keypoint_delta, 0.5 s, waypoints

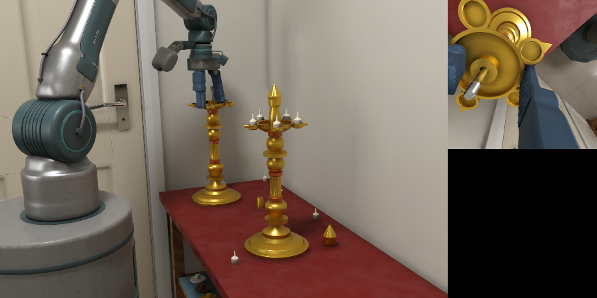R -71 214 1544, -2 100 -2, -68 -3 -73, 64. Base. Camera 520, -1 22 97, 100 3 0

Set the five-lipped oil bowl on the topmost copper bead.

R499486498503500504497500497 B500500500
